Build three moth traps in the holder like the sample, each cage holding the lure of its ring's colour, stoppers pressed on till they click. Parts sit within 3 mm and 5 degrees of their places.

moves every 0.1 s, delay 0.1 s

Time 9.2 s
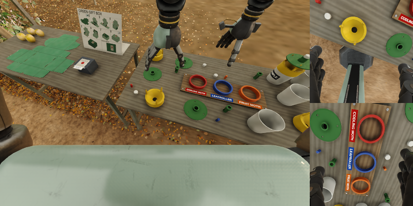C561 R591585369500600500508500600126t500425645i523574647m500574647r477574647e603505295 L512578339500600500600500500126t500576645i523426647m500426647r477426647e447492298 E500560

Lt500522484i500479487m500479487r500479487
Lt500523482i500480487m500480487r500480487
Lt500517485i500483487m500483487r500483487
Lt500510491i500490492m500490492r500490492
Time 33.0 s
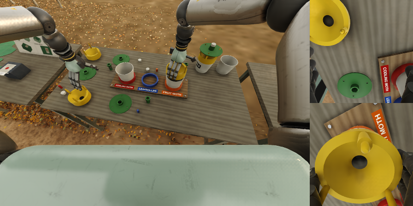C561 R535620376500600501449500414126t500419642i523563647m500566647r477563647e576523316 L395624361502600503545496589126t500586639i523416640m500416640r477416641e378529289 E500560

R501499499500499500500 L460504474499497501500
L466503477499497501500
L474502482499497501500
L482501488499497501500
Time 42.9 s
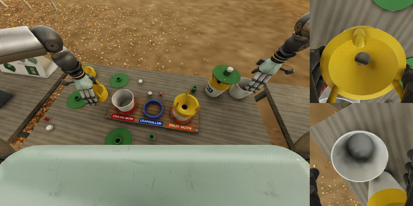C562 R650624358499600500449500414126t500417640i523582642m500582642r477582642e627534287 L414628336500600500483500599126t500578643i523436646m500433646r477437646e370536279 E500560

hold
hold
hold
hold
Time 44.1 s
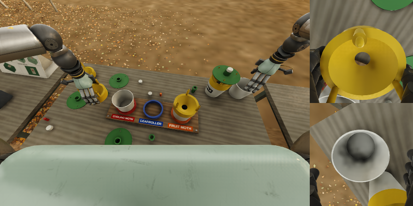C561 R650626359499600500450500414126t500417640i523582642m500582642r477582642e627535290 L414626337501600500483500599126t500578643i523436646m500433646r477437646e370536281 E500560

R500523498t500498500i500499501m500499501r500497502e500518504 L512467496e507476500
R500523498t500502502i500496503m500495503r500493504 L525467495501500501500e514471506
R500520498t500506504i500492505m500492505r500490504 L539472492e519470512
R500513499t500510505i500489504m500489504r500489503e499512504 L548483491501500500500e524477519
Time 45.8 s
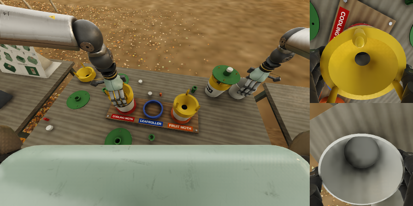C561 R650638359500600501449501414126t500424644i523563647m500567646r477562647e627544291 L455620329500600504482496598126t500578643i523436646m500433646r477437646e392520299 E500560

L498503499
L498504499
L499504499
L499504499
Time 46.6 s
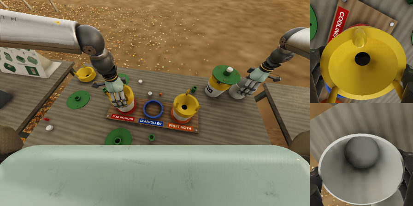C561 R650638359500600501449501414126t500424644i523563647m500568646r477562646e627544291 L455623329500600504483496598126t500578643i523436646m500433646r477437646e392522300 E500560

L499503499
hold
L500500499500500500500
hold
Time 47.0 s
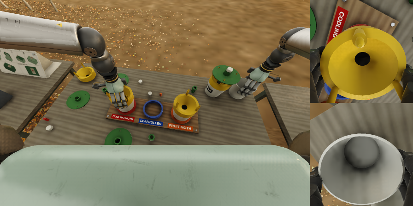C561 R650638359500600501449501414126t500424644i523563647m500568646r477562646e627544291 L455625329500600504483496598126t500578643i523436646m500433646r477437646e392523301 E500560

hold
R499494499 Lt500493503i500504501m500506501r500506501
R498489497 L499499499t500498501i500501500m500502500r500502500
R495483491 Lt500501500i500499500m500499500r500499500
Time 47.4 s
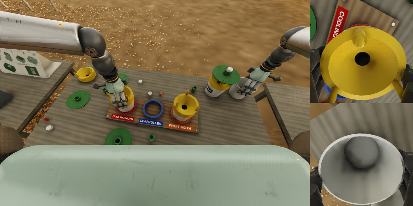C561 R650637359500600501449500414126t500424644i523563647m500568646r477562646e627544291 L455625329500600504483496598126t500578643i523436646m500433646r477437646e392523301 E500560

R492480482
R485482470 Li500499500m500499500r500499500
R478488460 L499498498t500500501i500499500m500499500r500499500
R471493457 L499492498t500502499i500497500m500497500r500497500
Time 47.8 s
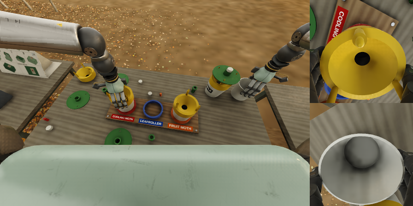C561 R645631349500600501449501414126t500424644i523563647m500568646r477562646e634540281 L455624329500600504482496598126t500580642i523434646m500431646r477435646e392523301 E500560

R465496458500501501500 L499485499t500505497i500492500m500493499r500492500e501490496
R460499463 L499476499t500506496i500487498m500491498r500486498e501484493
R455501467 L498466500i500488496m500491497r500487496
R453501473 L497457500t500502499i500493497
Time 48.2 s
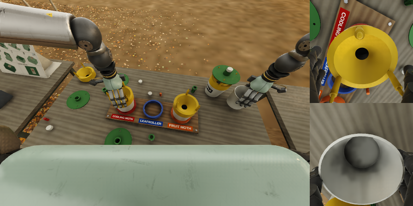C561 R630630333500600501449501414126t500424644i523563647m500568646r477562646e642543263 L454616329499600504483496598126t500585640i523424645m500423645r477424645e392519299 E500560

R451499477 L492454501t500488505i500502501m500501501r500502501e499470480
R449495480 L477463503499500500500t500484505i500508503m500506503r500508503e492475475
R450489482 L462478506t500483504i500511503m500510503r500511503e481492476
R450480487e493484516 L452495508t500492502i500511502m500512502r500511502e475508480
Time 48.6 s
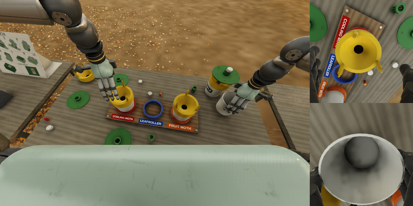C561 R609629323500600501448501414126t500424644i523563647m500568646r477562646e643544260 L448600331499600503483497598126t500575644i523425645m500423645r477425645e389509290 E500560

R453472492500500500500e490476520 L449508509t500501501i500509501m500510501r500509501e476514483
R459467499e487472522 L450517508t500505500i500509500m500510500r500509500e479517486
R464464507e482465525 L453519507500500500500t500502500i500510500m500510500r500510500e482518488
R466465518e475456528 L454522507t500496500i500511500m500510500r500511500e483519489
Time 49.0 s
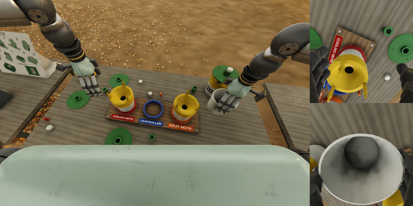C561 R590617321500600501448501414126t500424644i523563647m500568646r477562646e640536267 L427604335500600503483497598119t500573645i523438647m500437647r477437647e379514281 E500560

R469469527e469456530 L454523507t500491500i500511500m500510500r500511500
R470475534e466466533 L454524507500500501500t500489500i500511500m500511500r500511500
R470481538 L455525507t500488500i500511500m500512500r500511500
R469487540 L456525508t500488500i500511500m500512500r500511500
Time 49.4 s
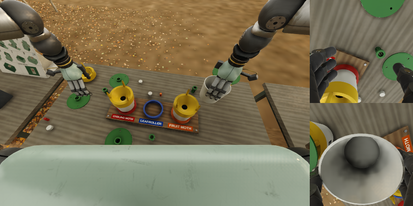C561 R576605334500600501449501414126t500424644i523563647m500568646r477562646e628518280 L407614338500600502483498599097t500565645i523451647m500450647r477451646e371522276 E500560

R467490538t500511504i500496501m500492502r500494501 L457524508500500500500t500489500i500512500m500512500r500512500
R463493533 L456524507t500489500i500505500m500505500r500505500e494519500
R458496528 L455524506t500488500i500505500m500505500r500505500e494523501
R453500519 L457524506t500488500m500503500r500503500e496522503
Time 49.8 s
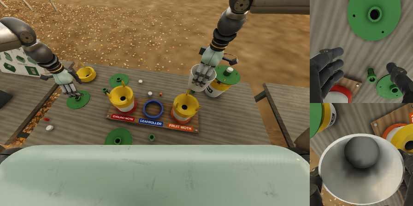C561 R561601350500600500449500414126t500424644i523563647m500567646r477562646e612513294 L387626342500600501483499599074t500553645i523461647m500461647r477461646e367530273 E500560

R450502510 L459523506500499501500t500488500e498520505
R449505501 L465519506t500500499m500501500r500501500e501516508
R450507493 L473514504500500500500t500497500i500503500m500503500r500503500
R453509486e468502515 L482509502i500501500m500501500r500501500
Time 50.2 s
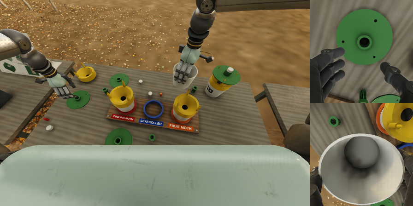C561 R539603353500600501449501414126t500424644i523563647m500567646r477562646e596512305 L371635345500600501482499598063t500543645i523464647m500463647r477464647e366539274 E500560

R453510481 L489505500t500495500
R455511475 L496501500t500495500i500499500r500499500
R458513471 Lt500498500i500501500m500501500r500501500
R461514467 Lt500495499i500503499m500503499r500503499
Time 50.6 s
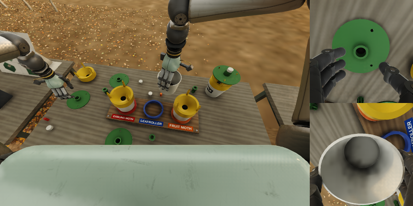C561 R518608344500600501448501414126t500424644i523563647m500567646r477562646e583513311 L366638346500600501482499598058t500540645i523465647m500465647r477464647e367540275 E500560

R465516464500499500500 Lt500498500i500499500m500499500r500499500
R469519462e474508508 Lr500499500
R474522464
R482524472 Li500499500m500499500
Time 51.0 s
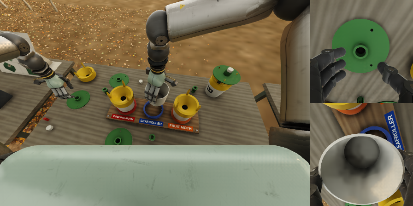C561 R503616329501600501449501414126t500424644i523563647m500567646r477562646e572517315 L366638346500600501482499598056t500538645i523465647m500464647r477465646e367540275 E500560

R489524481 L501499499
R497518491
R500513496
R501506498
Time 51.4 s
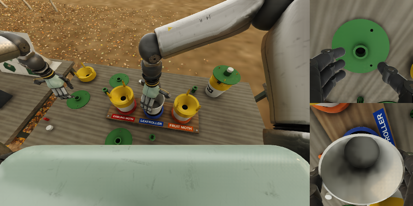C561 R499625323500600501449501414126t500424644i523563647m500567646r477562646e566523318 L366638346500600501482499598056t500538645i523464647m500464647r477465646e367540275 E500560

hold
hold
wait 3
R502499500 L502498499
R503499500
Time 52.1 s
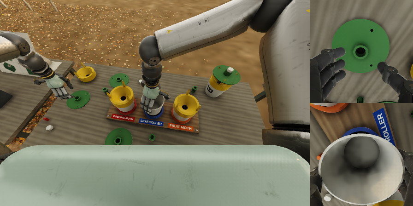C561 R498627322500600501449501414126t500424644i523563647m500567646r477562646e566524318 L366638346500600501482499598056t500538645i523464647m500464647r477465646e367540275 E500560

hold
Rt500510504m500491502
hold
hold
R501501499502499500500 L502505499
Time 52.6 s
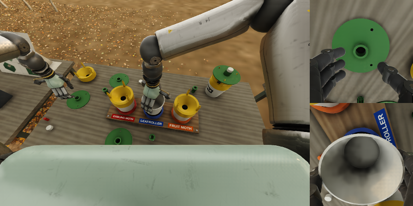C561 R499627323500600501449501414126t500424644i523563647m500567646r477562646e566524318 L366638346500600501482499598056t500538645i523464647m500464647r477465646e367540275 E500560

R502504498503499501500 L502511499e502509506
R502506498 L501515499e501512505
R501507499 L501517499
R500509499 L501518499
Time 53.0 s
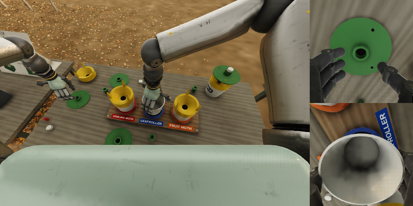C561 R499628323499600503450503413126t500424644i523563647m500567646r477562646e566525318 L367642346500600501482499598056t500538645i523464647m500464647r477465646e367543276 E500560

R501510499 L501518499t500498500i500502500m500502500r500501500
R501510499 L501518499t500495500i500505500m500505500r500505500
R501509499 L501517499t500491500i500509500m500509500r500508500
R501506499 L501512499t500489500i500511500m500511500r500511500e502510505
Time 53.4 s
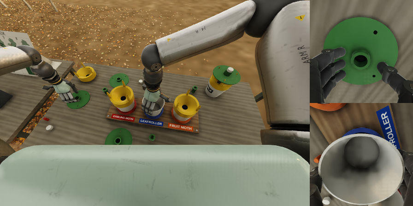C561 R499633323499600503450502413126t500424644i523563647m500567646r477562646e566528319 L367651346500600501482499598053t500536645i523465647m500465647r477466646e368546278 E500560

R501503499t500508503i500497500m500494502r500496501 L501506499t500488500i500512500m500512500r500512500e502508503
R501502499t500503501i500499500m500498501r500499500 L501503498t500487500i500512500m500512500r500512500e501505502
Rt500499500i500501500m500501500r500501500 Lt500499499i500499500m500500499r500499500
R501500499 Lt500496498i500498499m500501499r500497500
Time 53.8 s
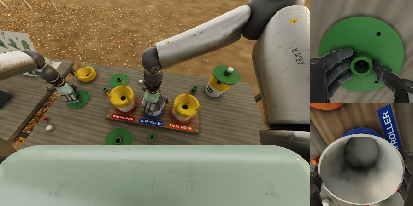C561 R499635323499600503450502414126t500423644i523563646m500568646r477562646e565529320 L367654346500600501482499598034t500527646i523478647m500475647r477479647e368549279 E500560

Ri500501500r500501500 L500501499t500493497i500499499m500504498r500498499
Rt500501500i500501500m500500501r500501500 Li500502499r500501499
R501498498t500499499i500503500m500502500r500503500 L500499498t500491498i500504499m500508499r500504499
R501493499t500495496i500509500m500508500r500509500 L501495498
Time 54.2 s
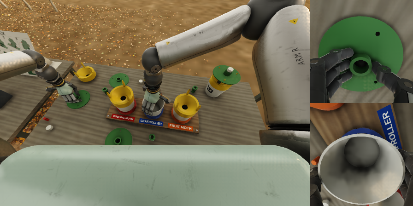C561 R499635323499600503450502414126t500421643i523564646m500570645r477564646e565529320 L367654346500600501482499598034t500525644i523478646m500474646r477477646e368549279 E500560

R501486499t500492495i500513498m500511498r500513498 L502489499m500509499
R502476497t500495497m500507499e502483495 L508480501500497501500i500502500m500511498r500502500
R503470493t500508504i500495501m500493502r500495501 L517474501500495501500
R506472483499501500500t500516506i500489502m500487503r500488502 L529468502500494500500
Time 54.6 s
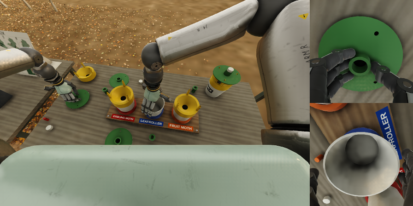C561 R500629322499600503450503413126t500415639i523576645m500580644r477576645e567525318 L368651346500600501481499598033t500523644i523481645m500473647r477481645e368548278 E500560

R509479473t500518505m500486502r500491502 L537465503500493500500
R510485469499500500500t500516502i500492500m500491500r500493500 L542465505500493500500
R510487467t500511501i500492500m500492500r500493500 L545465506499494500500e510483513
R509490468t500508500i500490500m500491500r500490500 L546465505499494500500e515477518
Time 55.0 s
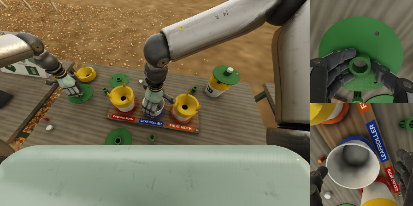C561 R502620313499600502449502414114t500433645i523565647m500565647r477565647e570519316 L382637348500600501471499596033t500523645i523482645m500473647r477481645e368543279 E500560

R509492471499500500500i500489500m500490500r500489500 L545465505500494500500e516473516
R507494479t500504500i500489500m500489500r500489500 L545466505500494499500e518475517
R505496486t500505500i500489500m500489500r500489500 L546467505500493499500e521473517
R502497493t500507500i500489500m500488500r500488500 L546467505500493500500e524472518
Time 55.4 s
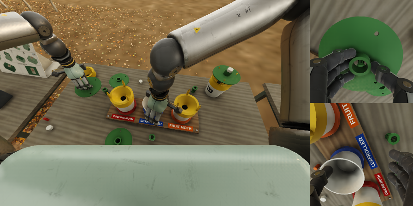C561 R506616301499600502449501414096t500440645i523553647m500554647r477553647e572517315 L402622351500600501463499593033t500523645i523482645m500473647r477481645e374532285 E500560

Rt500509499i500488500m500488500r500488500 L546467505500494500500e526471517
R501500499t500510499i500489500m500489500r500489500 L546468505500494499500e528473517
Rt500510500i500495500m500495500r500495500 L547468505500494499500e532471515
Rt500510500i500496500m500496500r500496500 L548469505500494500500e534473515
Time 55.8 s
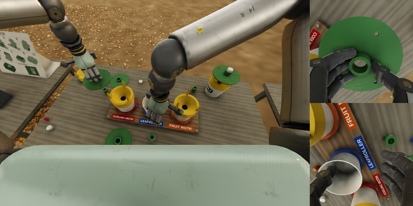C561 R506616299499600501450501414074t500448645i523540647m500540647r477540647e572516315 L422609353500600500453500588033t500523645i523482645m500473647r477481645e384520291 E500560

Rt500510500 L548470505500494500500e537473514
Rt500499500i500499500m500499500r500499500 L549472505500493500500e537478513
Rt500502500i500497500m500496500r500497500 L549475505500493500500t500492498i500501500m500512497r500501500e538483514
Rt500501500i500499500m500499500r500499500 L550481506500494499500e541484513
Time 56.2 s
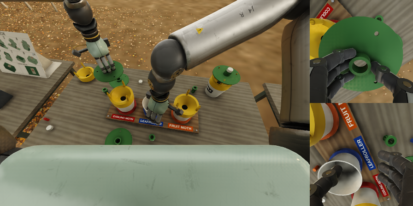C561 R506616299500600501450501414062t500457645i523536647m500537647r477536647e572516315 L443596356500600500445500583033t500523645i523482645m500473647r477481645e400508297 E500560

Rt500505500 L549487506500494499500e540488513
Rt500505500i500501500r500501500 L539501503500494500500e530500514
Rt500501500 L527513502500494500500e519509514
Rt500504500i500498500m500498500r500498500 L514516501500494499500
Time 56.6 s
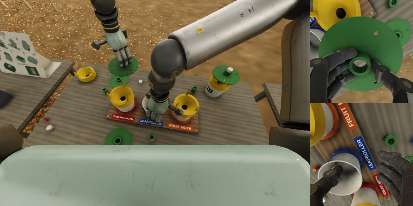C561 R506616299499600501450501414059t500459645i523535647m500536647r477535647e572516315 L462591358500600500437500578033t500523645i523483645m500473647r477482645e415503302 E500560

Rt500502500i500501500m500501500r500501500 L505512500500494499500
L501506499
Rt500501500i500501500m500501500r500501500
hold
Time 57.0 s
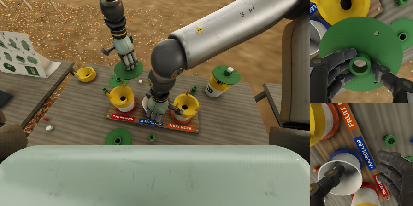C561 R506616299499600501450501414057t500461645i523536647m500536647r477536647e572516314 L466597359500600499431501572033t500523645i523483645m500473647r477482645e417507305 E500560

hold
hold
hold
L499499499
R499499498
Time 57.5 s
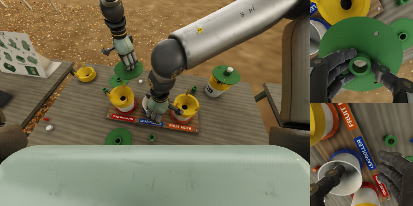C561 R506616299499600501450501414057t500462645i523536647m500536647r477536647e572516314 L466597359500600500431501573033t500523645i523483645m500473647r477482645e417507305 E500560

hold
L500499498
hold
hold
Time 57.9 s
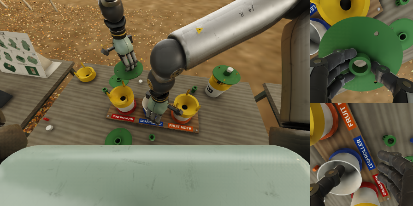C561 R505616299499600501450501414057t500462645i523536647m500536647r477536647e572516314 L466597359500600500431501573033t500523645i523483645m500473647r477482645e416507305 E500560

B497503500
B489511500
B478521500
B468531501
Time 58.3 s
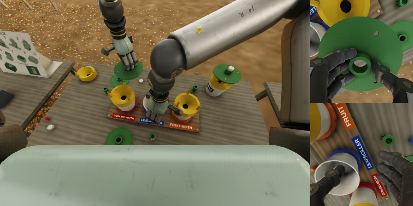C562 R505616298499600501449500414057t500462645i523536647m500536647r477536647e571516314 L466597358500600499431501573033t500523645i523483645m500473647r477482645e416506304 E500560

B462537501
B461537501
Li500501500m500513497r500501500 B464534501
B472527501
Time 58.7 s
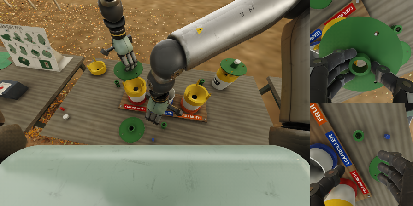C561 R506616299500600502450501414057t500462645i523536647m500536647r477536647e574516317 L466596359501600500431501573033t500523645i523483645m500473647r477482645e419507308 E500560

B482517501
B493507500
hold
hold
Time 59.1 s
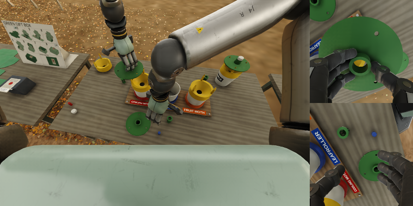C561 R506616300500600501450501414057t500462645i523536647m500536647r477536647e573516315 L467597360501600500431501573032t500523645i523483645m500473647r477483645e418507306 E500560

hold
hold
hold
hold
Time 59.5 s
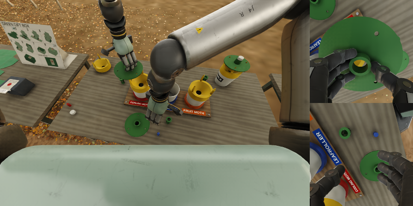C561 R505616299499600501450501414057t500462645i523536647m500536647r477536647e572516314 L466597359500600500431501573032t500523645i523483645m500474647r477483645e416507305 E500560

R501500500
hold
hold
R503506496 L507498497
